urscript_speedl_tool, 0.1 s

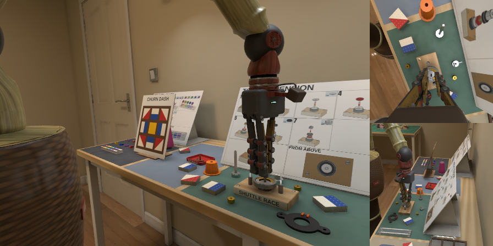R 176 177 487, -1 100 -1, 86 1 51, 18. Base. Camera 251, -1 13 99, 100 5 0

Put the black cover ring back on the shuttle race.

speedl(in_tool([-0.074, -0.024, -0.040, -0.03, -0.02, -0.17]), a=5)
rq_move(143)
set_base([0.000, 0.000, 0.00])
